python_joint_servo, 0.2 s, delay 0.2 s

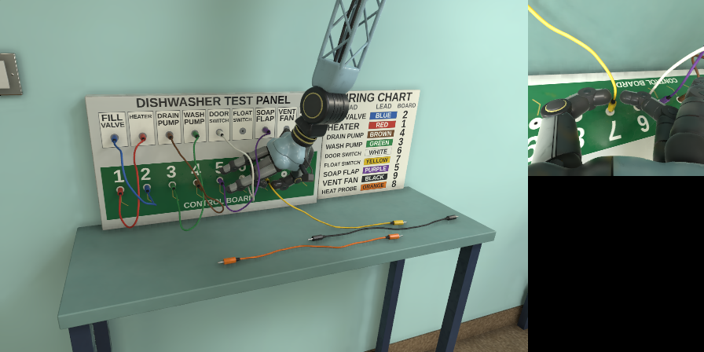R joints 9 57 9 111 -5 -19 -75, 791 14 92, 54 10 -84, 20 95 24, 12, tips 0 -19 158, 30 123 158, 0 16 160, -30 124 157. Torso joints 705. Camera 118 626 450, 70 -62 -34, -66 -75 3
arm.servo_j([0.151, 0.993, 0.152, 1.935, -0.087, -0.339, -1.306])
arm.gripper.move(0.012)
arm.move_thumb(0.000, -0.019, 0.158)
arm.move_index(0.030, 0.123, 0.158)
arm.move_middle(0.000, 0.016, 0.160)
arm.move_ring(-0.030, 0.124, 0.157)
torso.move(0.705)

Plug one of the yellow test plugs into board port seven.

arm.gripper.move(0.000)
arm.move_thumb(0.000, -0.014, 0.158)
arm.move_index(0.030, 0.124, 0.157)
arm.move_middle(0.000, 0.008, 0.160)
